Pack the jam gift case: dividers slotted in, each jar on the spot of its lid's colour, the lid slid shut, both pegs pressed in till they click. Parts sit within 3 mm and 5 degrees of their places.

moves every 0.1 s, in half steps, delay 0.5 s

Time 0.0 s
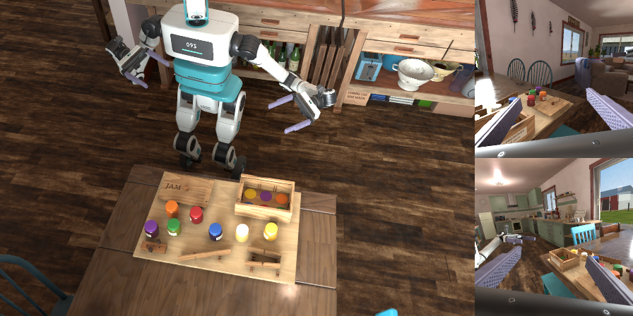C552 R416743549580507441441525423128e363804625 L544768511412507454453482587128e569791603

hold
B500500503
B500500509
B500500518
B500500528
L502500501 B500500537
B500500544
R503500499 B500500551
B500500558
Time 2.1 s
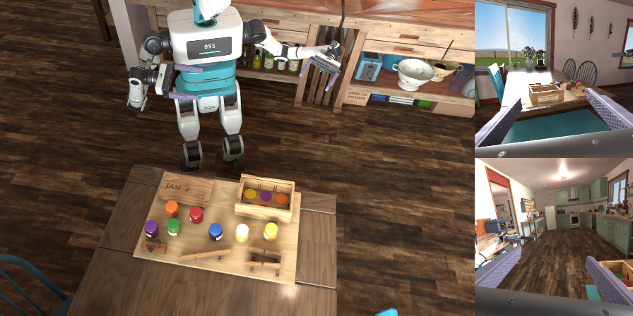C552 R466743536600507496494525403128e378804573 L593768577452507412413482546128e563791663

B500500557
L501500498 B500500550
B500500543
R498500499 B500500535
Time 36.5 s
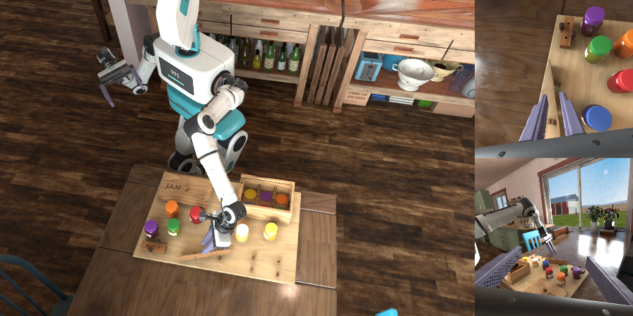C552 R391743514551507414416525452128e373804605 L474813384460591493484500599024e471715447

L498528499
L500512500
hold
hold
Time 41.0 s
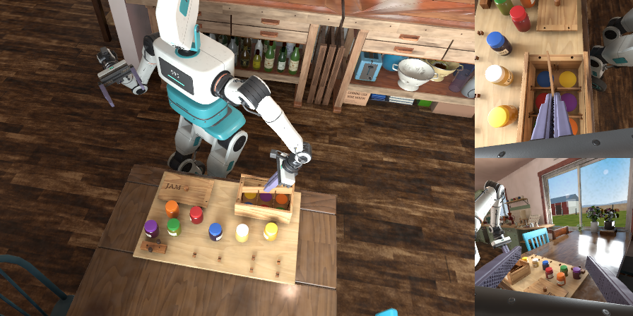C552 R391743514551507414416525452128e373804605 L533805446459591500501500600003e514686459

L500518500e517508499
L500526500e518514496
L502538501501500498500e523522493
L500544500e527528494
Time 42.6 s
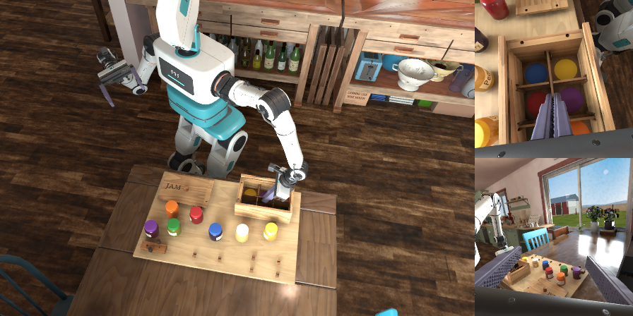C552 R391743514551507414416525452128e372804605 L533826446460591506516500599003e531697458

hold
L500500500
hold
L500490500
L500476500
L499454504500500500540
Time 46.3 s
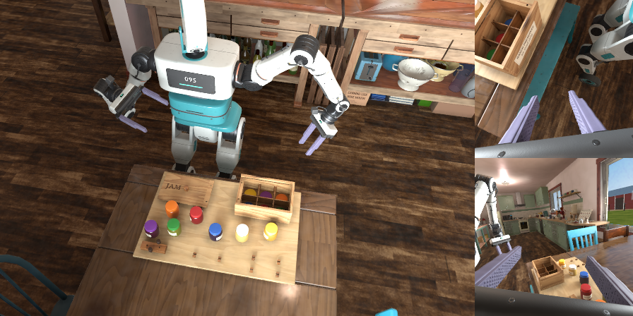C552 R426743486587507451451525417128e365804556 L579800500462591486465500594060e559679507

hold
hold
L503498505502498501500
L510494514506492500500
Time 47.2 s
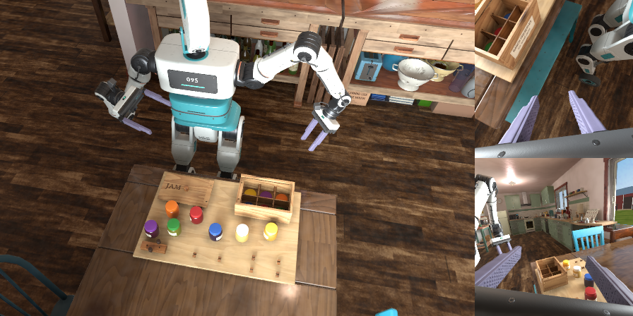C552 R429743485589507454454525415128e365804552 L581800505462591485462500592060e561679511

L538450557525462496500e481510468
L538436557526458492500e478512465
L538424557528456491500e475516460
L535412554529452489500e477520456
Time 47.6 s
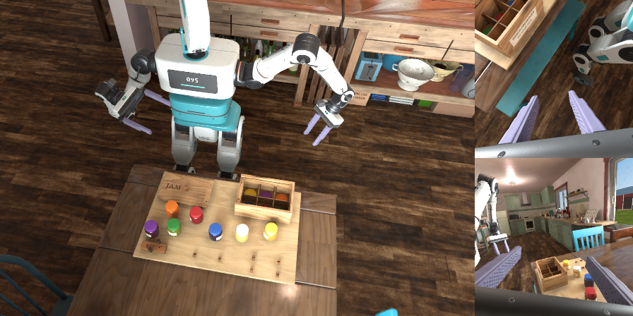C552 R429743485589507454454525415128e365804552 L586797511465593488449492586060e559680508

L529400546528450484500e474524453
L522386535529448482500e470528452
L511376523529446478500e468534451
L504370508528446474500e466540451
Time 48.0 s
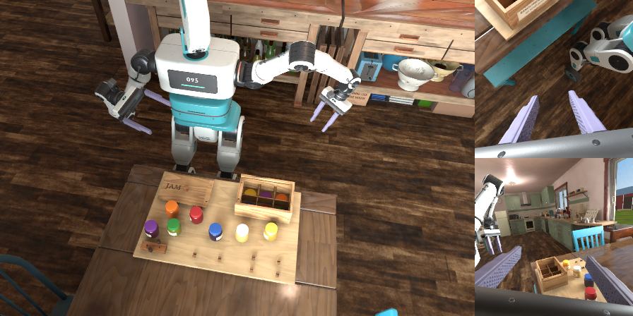C552 R429743485589507454454525415128e365804552 L595785524471596496427480565060e555682501

L498366493526446467500e466544451
L497362484527450458500e465546454
L503360478528456448500e465546459
L506356470527462437500e467548461
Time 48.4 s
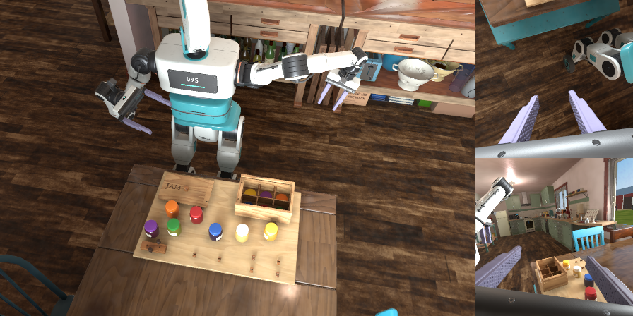C552 R429743485589507454454525415128e365804552 L601763534481598508406480528060e549687491

L500352462525468430500e467548466
L487350449525472426500e467554468
L472344438526478422500e465554471
L455312447541478415500
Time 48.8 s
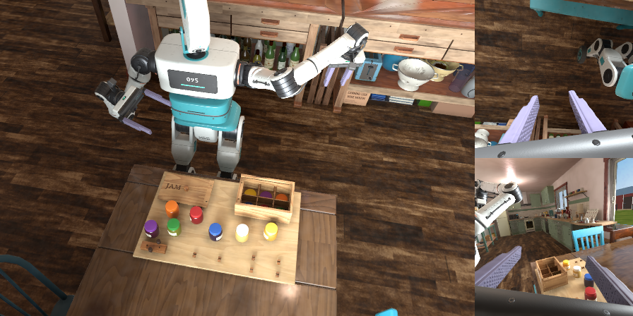C552 R429743485589507454454525415128e365804552 L601733533501597524401505486060e541696481

L436266485563474414500e473528487
L425244521579470429500e484498499
L418250531582466450500e492480506
L413262515582464462500e499474508
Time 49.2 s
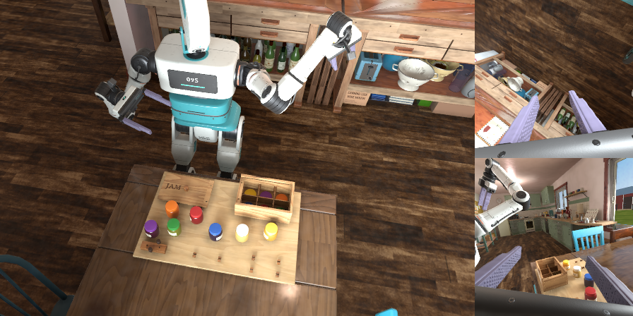C552 R429743485589507454454525415128e365804552 L600701525539579547424556468060e533707473

L406274485584464471500e501474509
L401288454584462477500e501476511
L405306426582462483500e503476511
L412330403578464488500e503478511
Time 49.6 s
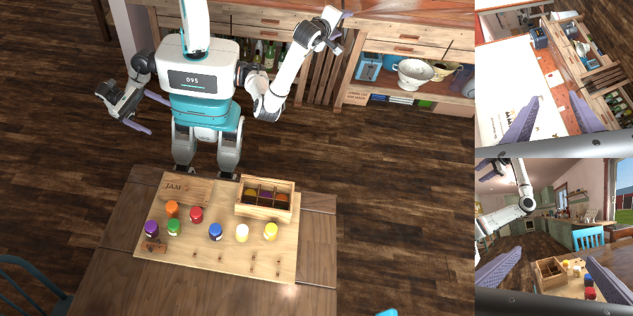C552 R429743485589507454454525415128e365804552 L587653520559520578475597494060e527712470

L422354387575464491500e501480511
L434378377571464494500e503482509
L446400372566464497500e505484510
L460422375561464500500e505484510
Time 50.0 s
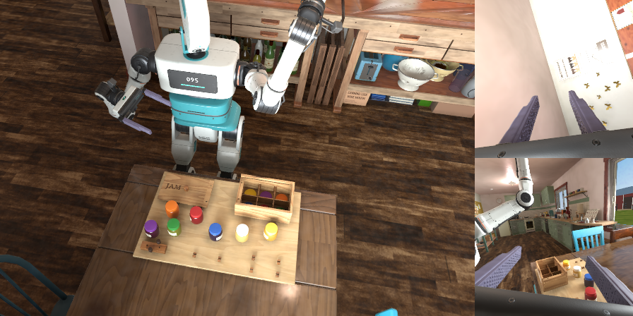C552 R429743485589507454454525415128e365804552 L569610519538465586492591541060e527705472

L471442380554464501500e505486510
L478458396546462501500e505486510
L484470415540462501500
L489480433532466500500
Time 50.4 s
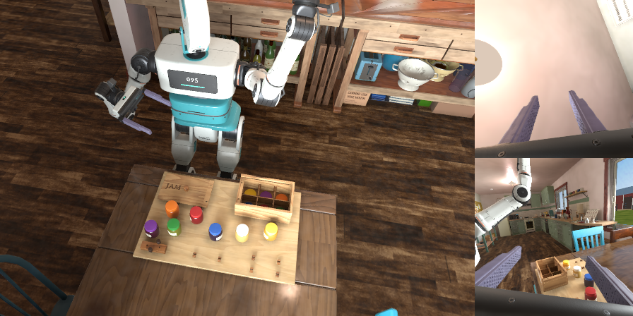C552 R429743485589507454454525415128e365804552 L548572494511417555480552583060e526700475

L490488448523468499500
L494492460517472499500
L495494471513480498500
L498496482509486499500
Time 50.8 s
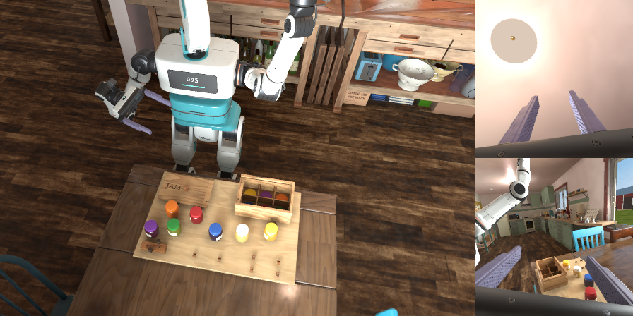C552 R429743485589507454454525415128e365804552 L540559468500402520456518588060e527696477

L499498491504492499500
hold
hold
hold
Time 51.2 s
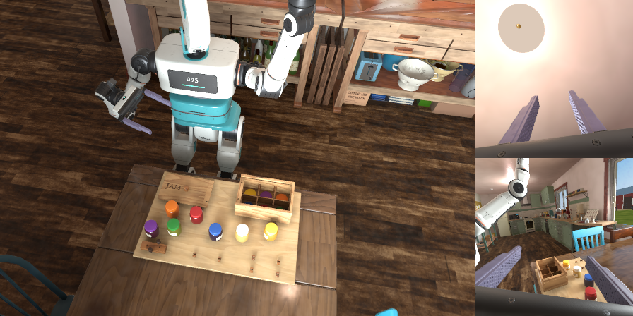C552 R429743485589507454454525415128e365804552 L537556457498400502437503578060e528694479

L498500499
L490504499499502497500
L473510499498506493500
L454516497496510486500e497516491
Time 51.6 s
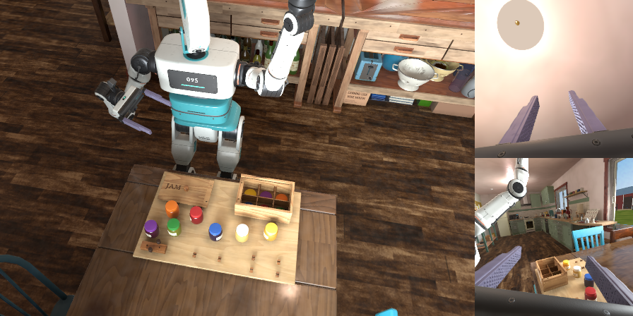C552 R429743485589507454454525415128e365804552 L537555453497400497431499572060e529694479

L436524495496514480500e496520486
L416536493498520476500
L396550490498524470500
L374566485500528462500
L355584479505534455500e504546482
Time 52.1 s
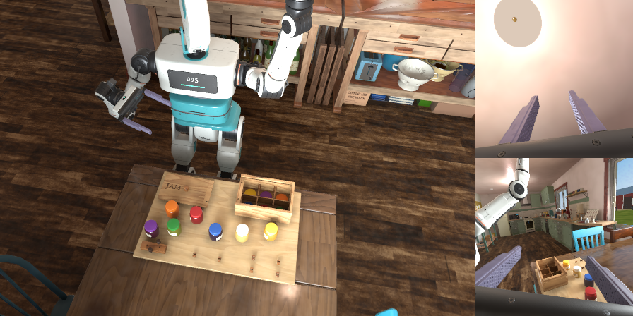C552 R429743485589507454454525415128e365804552 L533557453493400498433503574060e529695478

L338608475511538449500e503550480
L324636472519542443500e505554479
L319664473527546437500e508560482
L318694477536546432500e510562484
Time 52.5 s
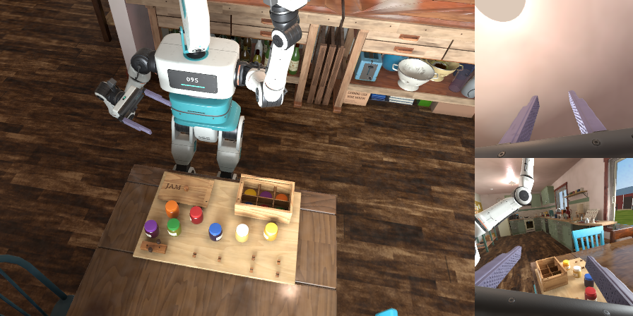C552 R429743485589507454454525415128e365804552 L512566451473404502448517584060e529701475

L320728482544548426500e510566489
L320770488550544420500e511568491
L323808487537528415500e503562492
Re500500500 L337820483503510415500
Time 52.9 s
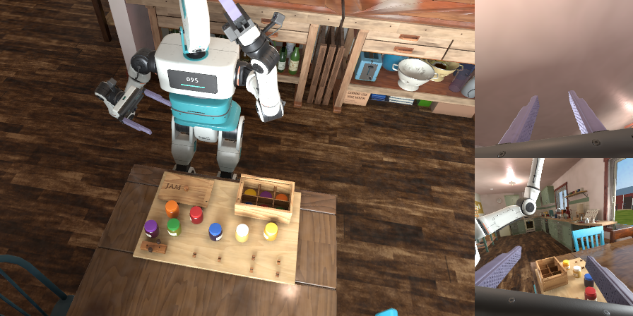C552 R429743485589507454454525415128e365804552 L476593446439421506484520597060e530713470

L357826486477506412500
L388830494467510403500e443500494
Re500500500 L434820503467514398500e434490497
L485796501469514399500e434492501
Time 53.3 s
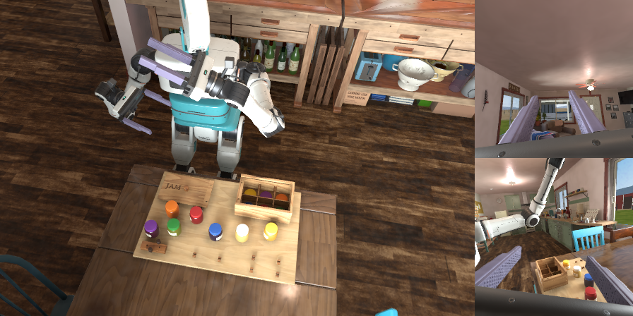C552 R429743485589507454454525415128e365804552 L435647442408463512519485597060e532728467

Re497502495 L530760493471512404500e438492502
L563714488473512411500e442492504
Re504498506 L582668483476512420500e447492506
L585626478479508430500e456494506
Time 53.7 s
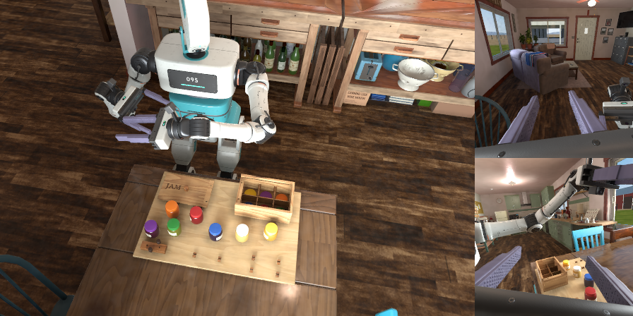C552 R429743485589507454454525415128e365804552 L407719440407532518515488598060e524736466

L578588480482506439500e461492508
L569558483487504451500e464498507
Re497502497 L551536486489502465500
L533520490492502478500
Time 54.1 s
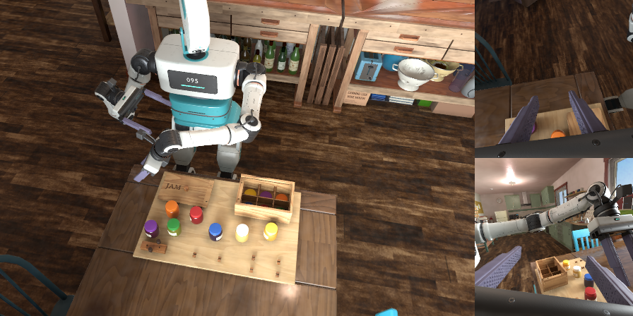C552 R429743485589507454454525415128e365805551 L415774439453587513521497598060e511735466

L516506497497502491500
hold
hold
hold
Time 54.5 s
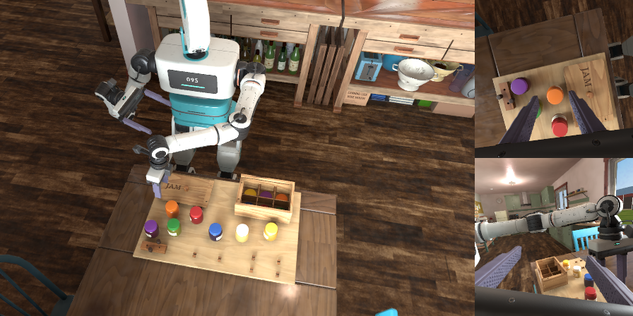C552 R429743485589507454454525415128e365805552 L432791434493600502524499597060e503734467

hold
hold
L498516499500494500510
L498536499500486500500
L500558500501480498500
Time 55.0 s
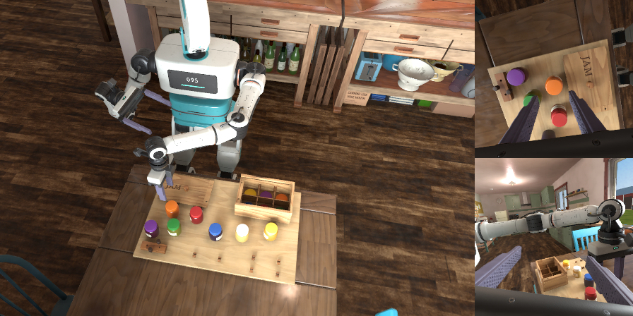C552 R429743485589507454454525415128e365804552 L435793433500600500525500597060e501734468

L501572498500478500500
L500562500500484500500
L500542500500490500500
L500520500
L500506500
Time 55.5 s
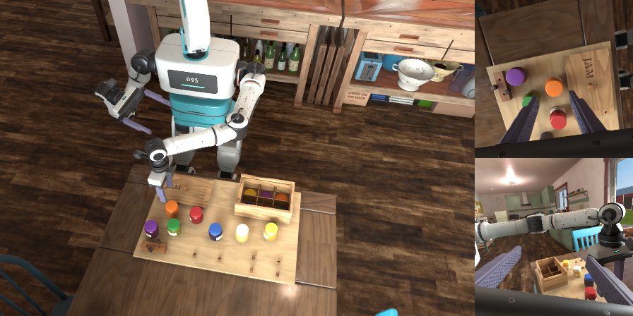C552 R429743485589507454454525415128e365804552 L434797433500600500520500598060e501736468

hold
hold
L500512500
L500526500
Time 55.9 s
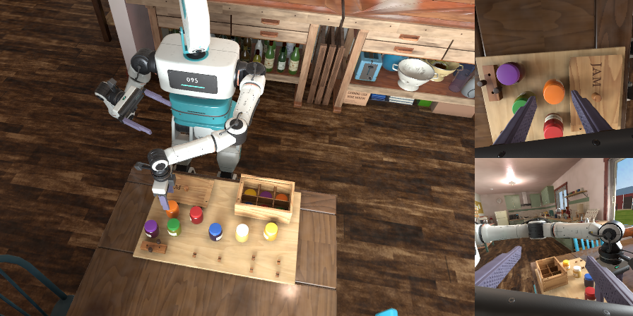C552 R429743485589507454454525415128e365804552 L434810433500600500508500600070e501742468

L500538500
L501542498
L501536498
L500528500
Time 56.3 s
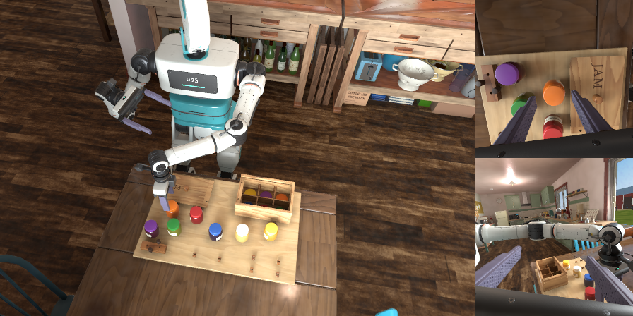C552 R429743485589507454454525415128e365804552 L434811433500600500507500600070e501742468

hold
L499504502
L500500500500500500460
L500500500500500500460
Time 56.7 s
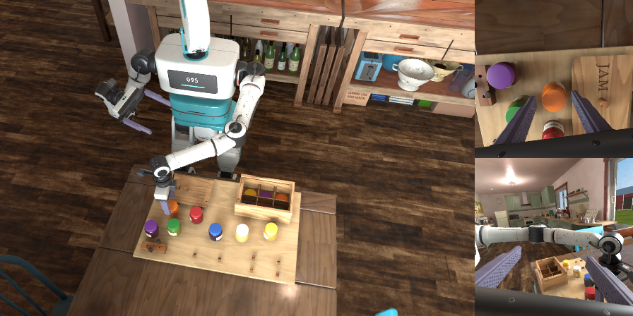C552 R429743485589507454454525415128e365804552 L435819433500600500507500600070e500746469

L500500500500500500460
hold
L500500500500500500460
L500500500500500500490
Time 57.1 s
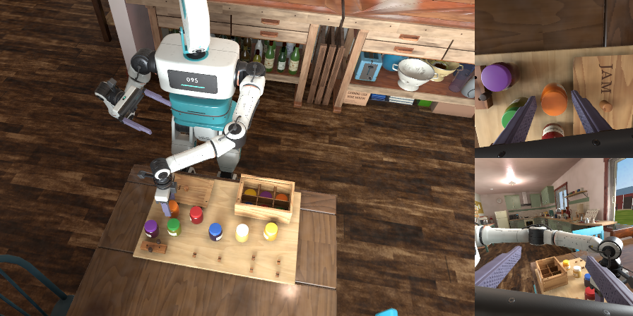C552 R429743485589507454454525415128e365804552 L435822433500600500507500600070e500748469

L500498500500500500490
L500484500500500500490
L504464501
L516440503500498500500
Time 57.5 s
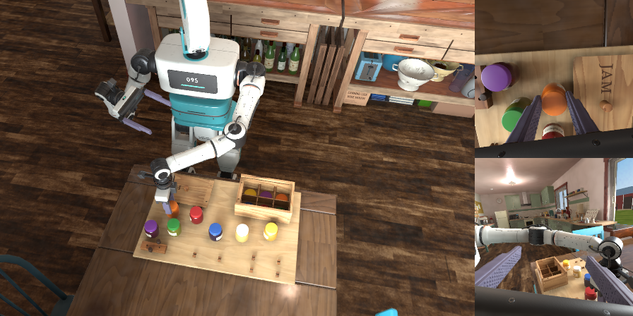C552 R429743485589507454454525415128e365804552 L435822433500600500507500600047e500748469

L532424505500494500500
L556428508500490500500
L578442512500486500500e588482489
Re500500500 L594462515502484501500e599494495
L602478515503484499500
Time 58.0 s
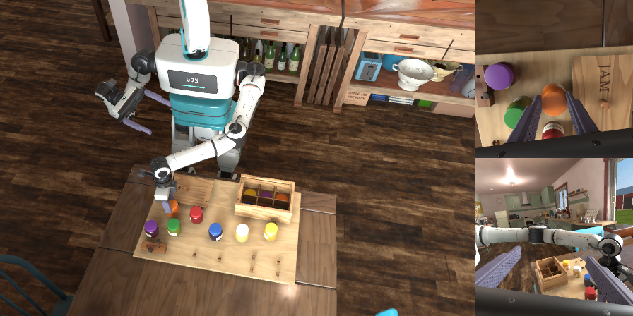C552 R429743485589507454454525415128e365804552 L435818433500600500507500600047e501746468

L604486516503482499500
L604490518503482499500
L604492518503482499500
L604492518501482498500
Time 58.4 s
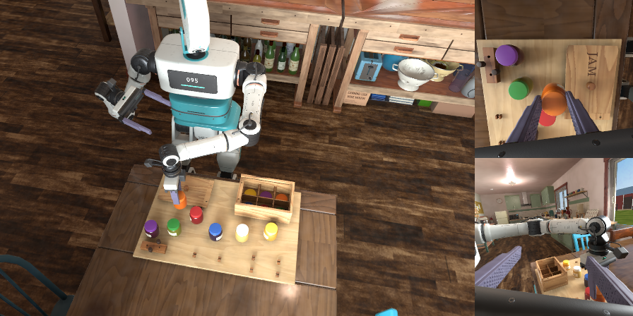C552 R429743485589507454454525415128e365805552 L447803435500600499500501600047e515740466

L604490516501482498500
L602490515501484498500
L602490515502484501500
L602490517502482501500
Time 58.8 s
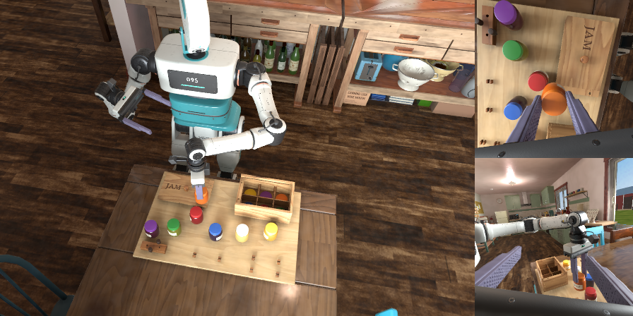C552 R429743485589507454454525415128e365804552 L469799438500600500487500599047e538740468

L604490516501482498500
L604490516501482498500
L602488515500482500500
L602488515500482500500
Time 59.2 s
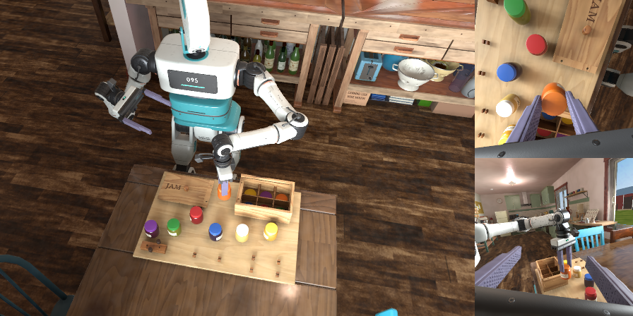C552 R429743485589507454454525415128e365804552 L489798441500600500475500597047e558739476

L602490517501484498500
L600492517501484498500
L596496515501484498500
L587502512501484498500
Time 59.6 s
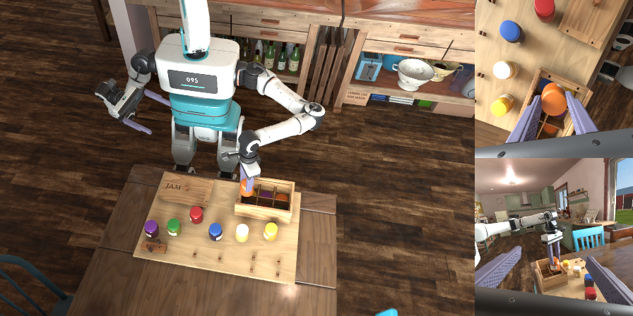C552 R429743485589507454454525415128e365804552 L515795445500600500461500592047e575739489

L561508508501490498500
L534512505500494500500
L514510503
hold
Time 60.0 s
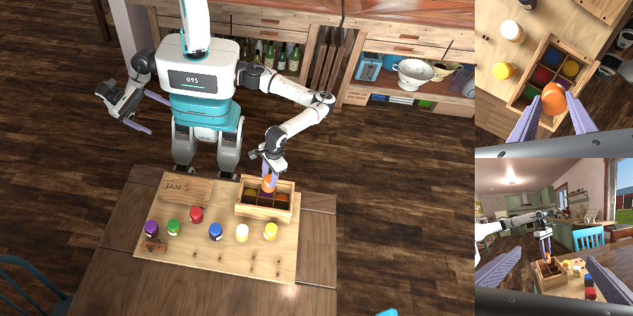C552 R429743485589507454454525415128e365804552 L538793449500600500449500586047e587738505

L500500500
hold
L500502500
L501518498
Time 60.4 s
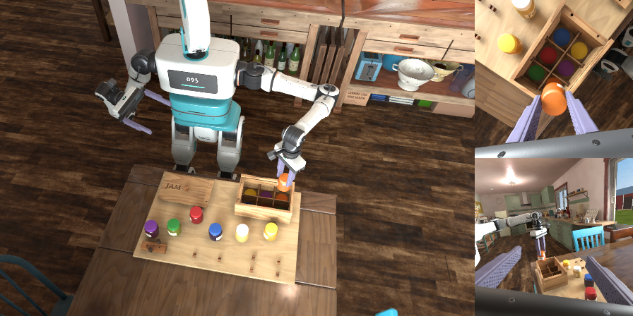C552 R429743485589507454454525415128e365804552 L552795451500600500442500581047e591737514

L501538498
L499558497
L498572499500500500500
L500574500
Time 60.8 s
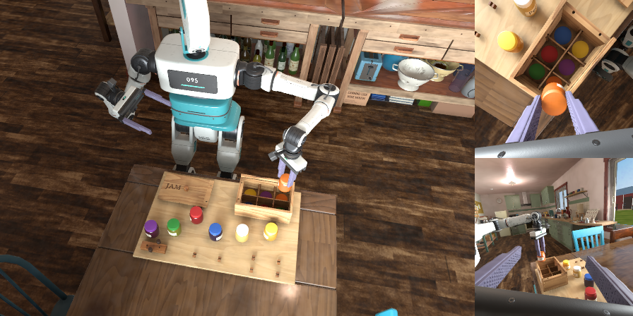C552 R429743485589507454454525415128e365804552 L552796451500600500442500581047e592737515

L500566500
L499548502
L500528500
L500512500
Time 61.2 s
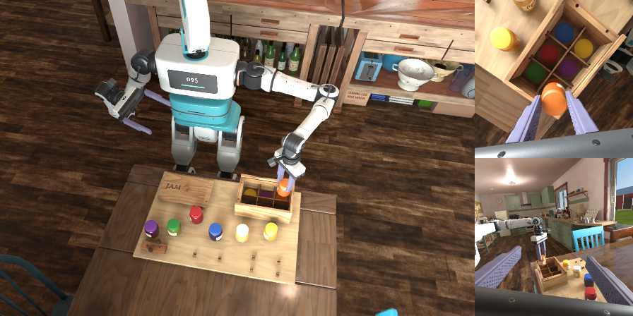C552 R429743485589507454454525415128e365804552 L552806451500600500442500581047e592738515

hold
hold
L499502502500500500510
L499502502500500500507
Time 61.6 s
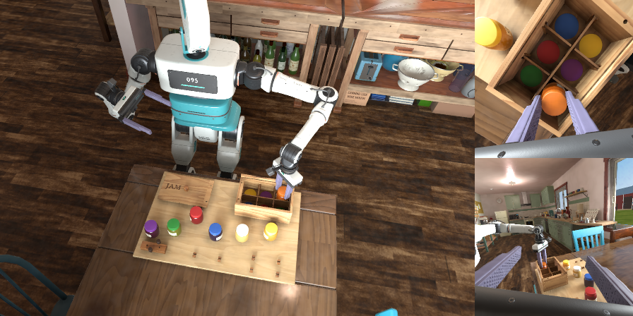C552 R429743485589507454454525415128e365804552 L552819451500600500442500581047e591741514

hold
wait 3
L501490498
L501474498
L500458500
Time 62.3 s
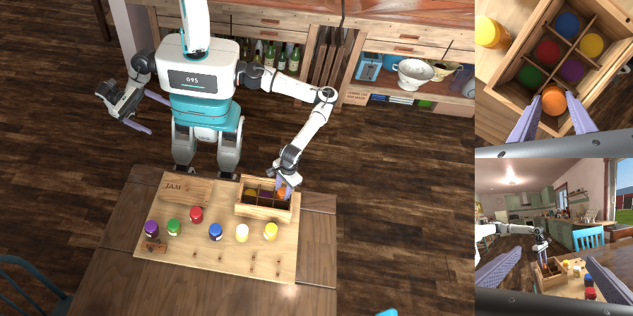C552 R429743485589507454454525415128e365804552 L552820451500600500442500581047e591741514

L498450499
L487454496500498500500e499488491
L465468490499496502500
L441482482497492503516
